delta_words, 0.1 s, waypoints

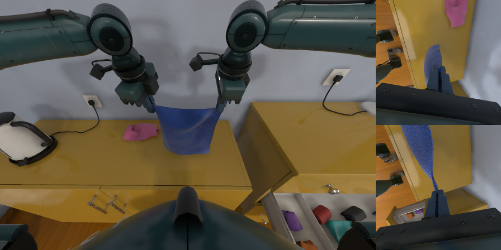R 101 228 325, 0 97 23, 1 -23 97, 3. L -114 230 325, 8 96 26, 28 -28 92, 4. Base. Head 0 43. Camera 797, 0 68 73, 100 0 0

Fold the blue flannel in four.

R down 1 tipnear 1 close 3 L right 0 tipnear 1 ccw 5 tipleft 5 close 4 B500500500 E505500
